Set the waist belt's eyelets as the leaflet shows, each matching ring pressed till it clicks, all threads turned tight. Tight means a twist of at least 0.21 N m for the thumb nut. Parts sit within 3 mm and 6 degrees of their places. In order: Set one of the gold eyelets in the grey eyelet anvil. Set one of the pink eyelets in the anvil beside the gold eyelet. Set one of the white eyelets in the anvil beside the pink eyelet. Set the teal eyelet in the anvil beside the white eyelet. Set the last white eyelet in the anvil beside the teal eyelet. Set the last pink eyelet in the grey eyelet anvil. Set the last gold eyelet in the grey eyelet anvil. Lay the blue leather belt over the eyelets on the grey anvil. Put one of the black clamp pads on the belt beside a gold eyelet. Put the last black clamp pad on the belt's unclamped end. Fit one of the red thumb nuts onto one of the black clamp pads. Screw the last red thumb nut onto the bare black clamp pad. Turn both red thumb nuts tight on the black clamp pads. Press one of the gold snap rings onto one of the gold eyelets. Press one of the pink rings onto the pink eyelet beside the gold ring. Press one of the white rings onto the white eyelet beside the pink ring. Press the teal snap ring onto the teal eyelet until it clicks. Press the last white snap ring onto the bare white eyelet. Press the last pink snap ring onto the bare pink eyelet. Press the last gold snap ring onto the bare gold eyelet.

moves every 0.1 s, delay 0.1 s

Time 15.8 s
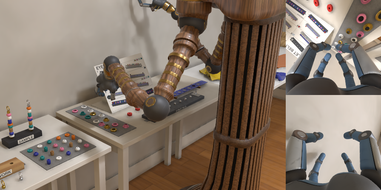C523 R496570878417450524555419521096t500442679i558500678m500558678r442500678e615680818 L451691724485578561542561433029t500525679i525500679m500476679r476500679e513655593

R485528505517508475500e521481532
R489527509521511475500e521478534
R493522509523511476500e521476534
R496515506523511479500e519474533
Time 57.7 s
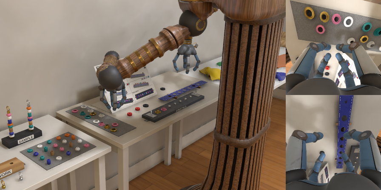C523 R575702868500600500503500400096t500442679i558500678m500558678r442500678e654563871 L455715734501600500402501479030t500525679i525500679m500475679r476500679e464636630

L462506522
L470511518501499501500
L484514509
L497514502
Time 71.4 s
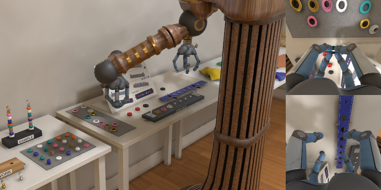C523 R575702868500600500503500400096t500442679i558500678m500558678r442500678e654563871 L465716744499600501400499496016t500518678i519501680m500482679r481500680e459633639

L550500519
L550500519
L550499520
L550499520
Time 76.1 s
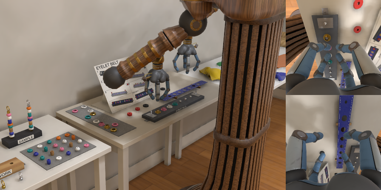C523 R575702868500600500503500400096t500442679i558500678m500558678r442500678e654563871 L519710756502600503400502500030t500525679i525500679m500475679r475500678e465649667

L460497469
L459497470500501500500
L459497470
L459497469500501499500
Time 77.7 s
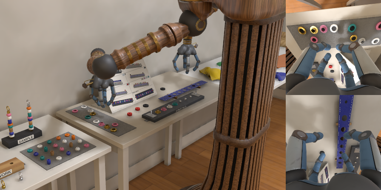C523 R575702868500600500503500400096t500442679i558500678m500558678r442500678e654563871 L443710733507600506400507505030t500525679i525500679m500475679r475500678e459622626

L470507538
L470508538e488501546
L470509537501501501500e490500547
L474511533e494503543
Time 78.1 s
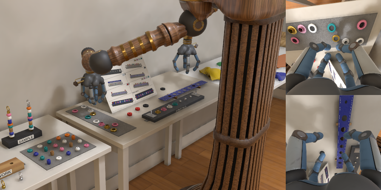C523 R575702868500600500503500400096t500442679i558500678m500558678r442500678e654563871 L428713750508599506401508506030t500525679i525500679m500475679r475500678e453623645

L480514526e498506537
L489515514e501507524
L497514504e502507511
L501509499
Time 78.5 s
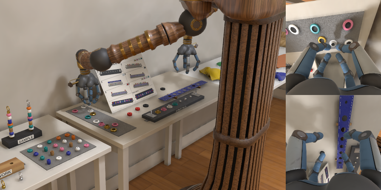C523 R575702868500600500503500400096t500442679i558500678m500558678r442500678e654563871 L420719760509599506401508507030t500525679i525500679m500475679r475500678e452624660

hold
hold
hold
hold
L501506499500501500500
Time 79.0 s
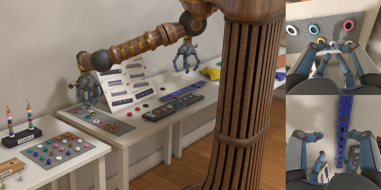C523 R575702868500600500503500400096t500442679i558500678m500558678r442500678e654563871 L421721760508599507401507507030t500525679i525500679m500475679r475500678e452626660

L502511499500503500500
L502514499
L501514499
L501513499
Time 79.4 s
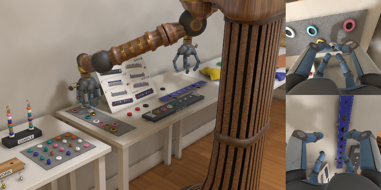C523 R575702868500600500503500400096t500442679i558500678m500558678r442500678e654563871 L421725760508599506401507510030t500525679i525500679m500475679r475500678e453628662

L501509499t500496500i497500500m500503500r502500501
L500506499t500494500i495500500m500505500r504500501
L500503499t500494500i495500500m500506500r505500500
L500501498t500494500i495500500m500506500r506500500
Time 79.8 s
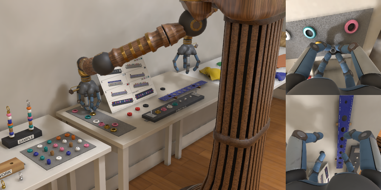C523 R575702868500600500503500400096t500442679i558500678m500558678r442500678e654563871 L421730760508599506401507510025t500522679i523500679m500477679r476500679e454630663

Lt500494500i494500500m500506500r506500500
L501500499t500499499i499501499m500501499r506500499
Li500501499r506500499
L501501499t500495498i494501497m500506497r504500498
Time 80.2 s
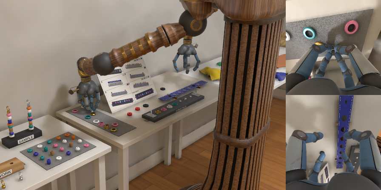C523 R575702868500600500503500400096t500442679i558500678m500558678r442500678e654563871 L421730760508600506401507510017t500517680i519499680m500481680r482500680e454630663

Lt500491497i489500496m500511496r507500496
L500499499i488500495r508500495
L500492499i489501495
L500484499e497492499
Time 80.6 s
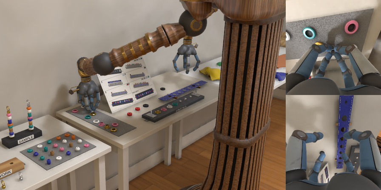C523 R575702868500600500503500400096t500442679i558500678m500558678r442500678e654563871 L421730760508600506401507510015t500516680i519499680m500482680r484500679e454630663

L498474496m500510495e494486496
L497470491e494484491
L495475476e497488480
L496483462e502494467
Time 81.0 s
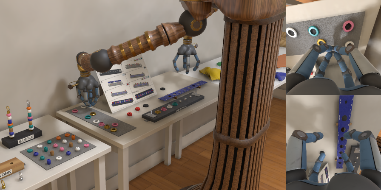C523 R575702868500600500503500400096t500442679i558500678m500558678r442500678e654563871 L420720759508600506401507510014t500516680i518500679m501482680r484500679e452625659

L514490461501499499500e506500462
L534493469500498499500i491499496r507501497e508501463
L546493481e508503472
L552493490500499500500e507504481
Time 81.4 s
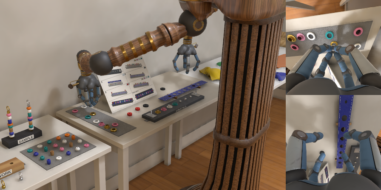C523 R575702867500600500503500400096t500442679i558500678m500558678r442500678e655563871 L426715744507599507401507508014t500516680i518500679m501482680r484500679e454623642

L554494497500498499500
L554494500
L554495503499499499500
L553496506499498499500
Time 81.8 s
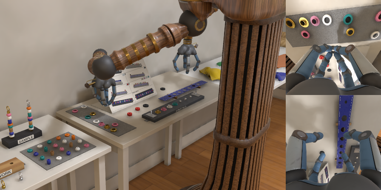C523 R575702868500600500503500400096t500442679i558500678m500558678r442500678e654563871 L449712741507599508400507506014t500516680i518499680m500482680r484500679e458626633

L553496510
L552497513500499499500
L551499516500498499500
L550500520
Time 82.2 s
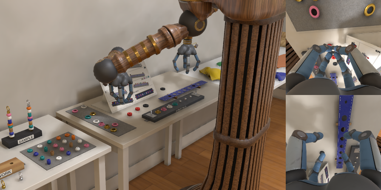C523 R575702868500600500503500400096t500442679i558500678m500558678r442500678e654563871 L473710745507599507400507503014t500516680i518499680m500482680r484500679e459631637

L548501523500499499500
L547502525500499499500
L547502525500498500500
L547501525
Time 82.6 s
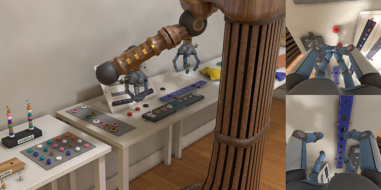C523 R575702868500600500503500400096t500442679i558500678m500558678r442500678e654563871 L494711756508599507400508501014t500516680i518499680m500482680r484500679e459638651

L546502525501499500500m499511494r507502496
L546502526501498499500
L546502526
L546502526501499500500
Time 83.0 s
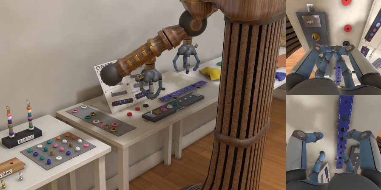C523 R575702868500600500503500400096t500442679i558500678m500558678r442500678e654563871 L515712768507599507400508498014t500516680i517499679m500482680r484500679e463646670

L546502525
L546501525
L546502525
L545503524
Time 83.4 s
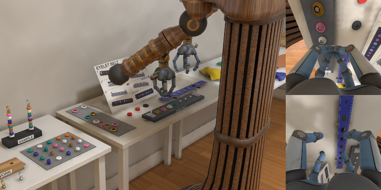C523 R575702868500600500503500400096t500442679i558500678m500558678r442500678e654563871 L536713780507599507400507497014t500516680i517499679m499482680r483501679e471652690

L542505521e522505540
L537507516i492500496m501510495r507500496
L527511508
L517514499
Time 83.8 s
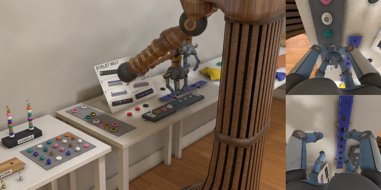C523 R575702868500600500503500400096t500442679i558500678m500558678r442500678e654563871 L553715789507600507400507497014t500516680i517499679m499482680r483501679e481656707

L507513493500500500500
L501509492
L500504495
hold
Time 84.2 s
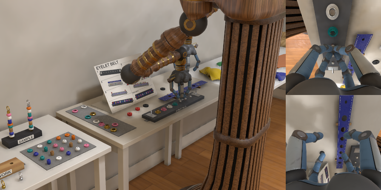C523 R575702868500600500503500400096t500442679i558500678m500558678r442500678e654563871 L559721789507600507400507497014t500516680i517499679m500482680r484500679e484658707

hold
hold
hold
hold
